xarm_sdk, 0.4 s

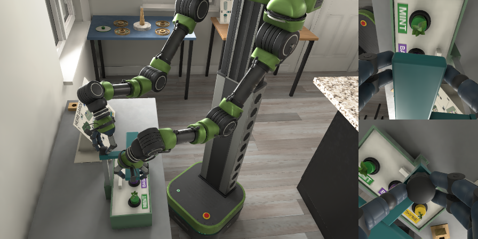R 696 -73 1102, 16 4 -99, 22 -98 0, 22, tips 0 -19 144, 12 21 146, -12 20 146. L 674 81 1064, -13 -16 -98, 80 -59 -1, 50, tips 0 34 145, 12 -33 146, -12 -33 146. Base. Camera 1056 655 1916, -56 -52 -64, -72 70 6
right.set_servo_cartesian([696.1, -72.6, 1101.5, -179.9, -9.7, 12.5])
right.set_gripper_position(151)
right.move_thumb(0.0, -19.2, 144.1)
right.move_index(11.5, 20.7, 146.2)
right.move_middle(-11.5, 19.9, 145.9)
left.set_servo_cartesian([674.4, 81.5, 1064.3, -179.6, 12.0, 53.6])
left.set_gripper_position(336)
left.move_thumb(0.0, 33.7, 145.2)
left.move_index(11.5, -33.1, 146.1)
left.move_middle(-11.5, -33.3, 145.9)
base.move(0.0, 0.0, 0.0)

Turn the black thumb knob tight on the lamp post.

right.set_servo_cartesian([696.1, -72.2, 1101.6, -179.8, -10.0, -13.8])
right.set_gripper_position(45)
right.move_thumb(0.0, -0.2, 136.1)
right.move_index(11.5, 3.9, 140.1)
right.move_middle(-11.5, 4.0, 140.9)
left.set_servo_cartesian([674.5, 81.6, 1064.3, -179.9, 12.0, 53.6])
left.set_gripper_position(234)
left.move_thumb(0.0, 20.2, 142.1)
left.move_index(11.5, -21.7, 143.3)
left.move_middle(-11.5, -22.0, 144.2)
